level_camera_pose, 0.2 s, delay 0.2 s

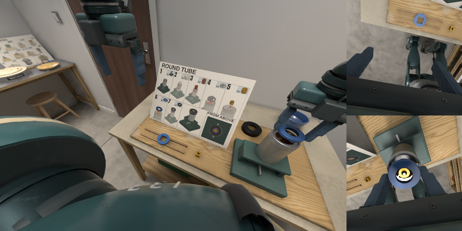R 325 246 197, 0 100 -1, 80 -1 -60, 58. L -132 134 291, 0 100 0, 89 0 -45, 110. Base. Camera 1284, 0 69 72, 100 0 0
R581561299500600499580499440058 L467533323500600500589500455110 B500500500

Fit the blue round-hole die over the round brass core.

R581566299500600500580500440070
